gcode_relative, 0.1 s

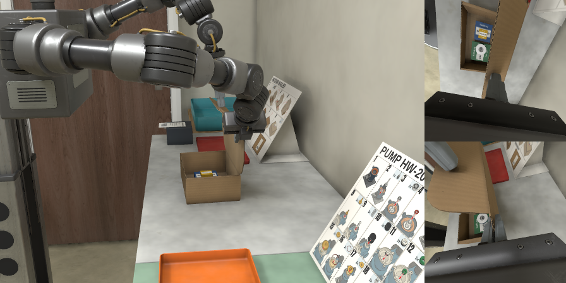R 582 -106 190, -3 74 -67, 100 4 0, 2. L 539 -37 281, 15 0 -99, 99 4 15, 0. Base. Camera 402 -1291 536, 8 96 -28, 100 -9 -2

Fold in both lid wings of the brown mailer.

T1 G91 G1 X0.0 Y0.0 Z0.0 A0.0 B0.0 C0.0 S0.0
T2 G91 G1 X-7.7 Y-0.2 Z-12.3 A0.0 B0.0 C0.0 S0.3
